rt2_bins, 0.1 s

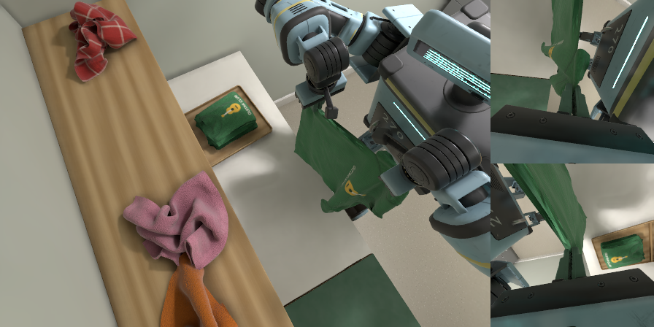R 310 -189 390, -19 -1 -98, 98 -9 -19, 3. L 294 79 474, -32 -4 -95, -95 -1 32, 4. Base. Camera 679 77 1044, -17 -30 -94, -88 47 0

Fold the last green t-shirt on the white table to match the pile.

0 127 126 133 128 128 131 252 124 126 133 129 129 130 251 128 128 128
